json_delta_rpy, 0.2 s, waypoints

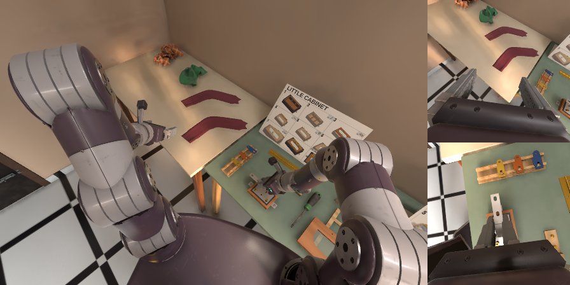R 404 -70 95, 24 43 -87, 87 -50 -1, 19. L 397 366 311, 75 7 -66, 5 -100 -5, 94. Base. Camera 11 25 860, 56 19 -81, 32 -95 0

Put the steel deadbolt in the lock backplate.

{"right": {"position": {"x": -12.9, "y": -37.0, "z": -4.7}, "rotation": {"roll": -0.2, "pitch": 0.3, "yaw": 0.2}, "grip": 0.10}, "left": {"position": {"x": -0.2, "y": -0.4, "z": 0.3}, "rotation": {"roll": 0.1, "pitch": -0.1, "yaw": 0.1}}}
